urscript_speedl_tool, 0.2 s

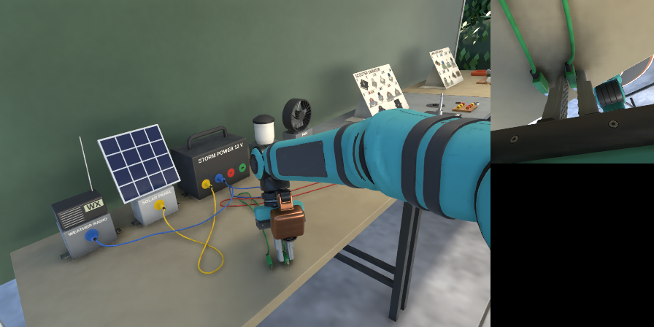R 50 481 561, 6 92 -39, 99 0 16, 13. Camera 500, -4 39 92, 100 9 0

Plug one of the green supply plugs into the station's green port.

speedl(in_tool([0.001, -0.004, 0.001, 0.10, -0.01, 0.24]), a=5)
rq_move(226)
